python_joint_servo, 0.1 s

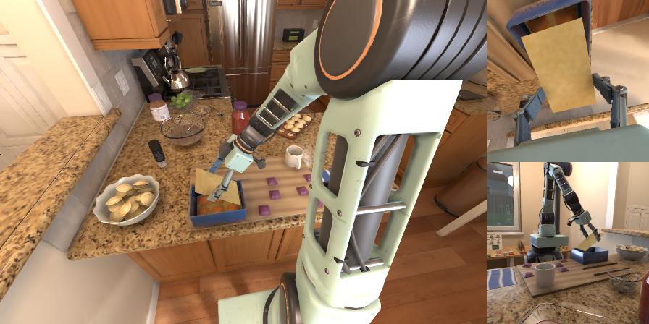R joints 13 14 14 122 43 53 61, 417 162 1074, 0 59 -81, -100 1 0, 107. Torso joints 412. Base. Camera 1 122 1553, 72 -12 -68, -16 -99 0
arm.servo_j([0.224, 0.247, 0.238, 2.133, 0.756, 0.917, 1.068])
arm.gripper.move(0.107)
torso.move(0.412)
base.move(0.000, 0.000, 0.000)

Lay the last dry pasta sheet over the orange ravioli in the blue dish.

arm.servo_j([0.230, 0.278, 0.240, 2.152, 0.779, 0.881, 1.025])
arm.gripper.move(0.106)
